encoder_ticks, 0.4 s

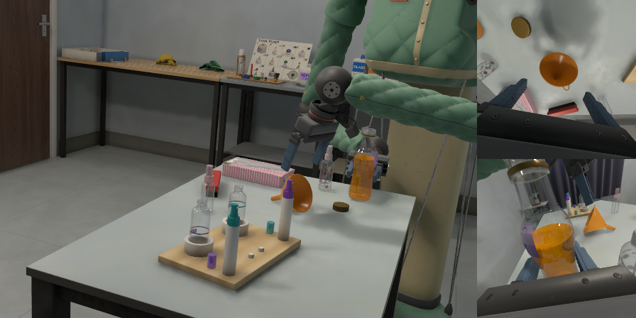R joints -13 23 -55 118 107 37 77, 443 74 72, 92 36 -14, 36 -93 0, 58. L joints 40 33 -61 108 60 -83 150, 654 20 124, -1 -31 -95, 100 -4 0, 110. Torso joints 795. Base. Camera 1727 757 449, -73 -64 -25, -67 73 9
1902,2306,1428,3388,3269,2474,2922,58,2506,2420,1349,3276,2728,1106,3749,110,795,0,0,2048

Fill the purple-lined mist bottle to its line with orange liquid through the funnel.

1902,2306,1428,3389,3270,2475,2920,54,2485,2418,1343,3251,2708,1138,3727,110,795,0,0,2048
